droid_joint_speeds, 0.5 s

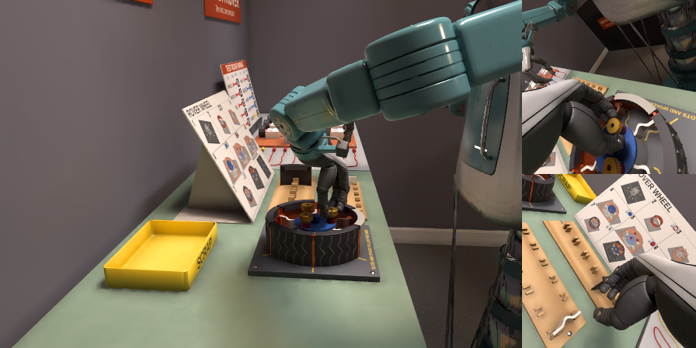R joints -12 47 19 125 57 -72 -5, 381 -374 109, 0 0 -100, 94 34 0, 24, tips 15 27 124, 24 66 125, 6 66 125. L joints 81 30 -99 91 111 -56 -68, 404 54 79, 0 1 -100, 45 89 1, 28, tips 15 -25 124, 24 -68 125, 6 -69 126. Torso joints 341. Base. Camera 421 888 387, 13 -95 -27, -99 -13 -2

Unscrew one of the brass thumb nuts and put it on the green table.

[0.00, 0.00, 0.00, 0.01, 0.00, 0.00, 0.01, 0.75, 0.000, 0.000, 0.000, 0.000, 0.000, 0.000, 0.000, 0.000, 0.000, 0.05, -0.70, -0.06, -0.79, 0.02, -1.21, -1.77, 0.70, 0.000, 0.000, 0.000, 0.000, 0.000, 0.000, 0.000, 0.000, 0.000, -0.001, 0.000, 0.000, 0.000]
